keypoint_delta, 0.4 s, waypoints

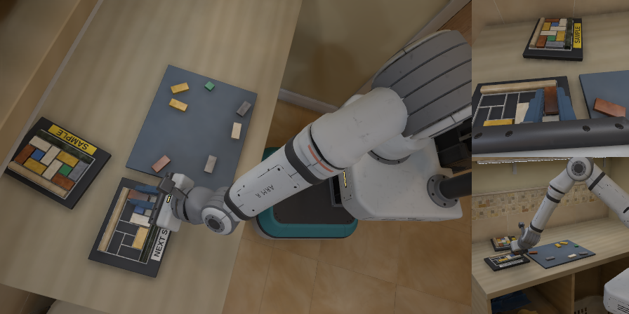R -105 688 131, -78 58 21, 26 0 96, 20. Camera 733, 15 94 32, 99 -16 0

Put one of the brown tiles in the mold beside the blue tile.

R500504499501501506499500498
